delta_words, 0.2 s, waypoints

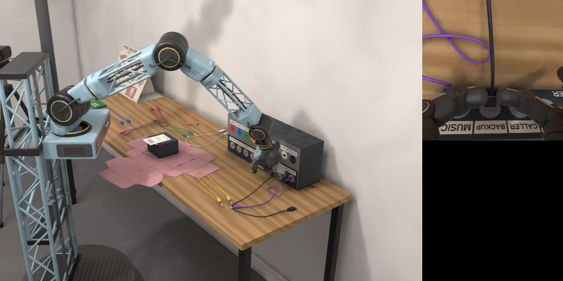R 270 1057 1924, 26 92 27, -61 -6 79, 9, tips 0 -18 159, 30 94 176, 0 14 162, -30 95 176. Base. Camera 1112, 0 42 91, 100 0 0

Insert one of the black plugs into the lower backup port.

R right 4 down 2 away 4 close 9t500520486i500501500m500467474 B500500500
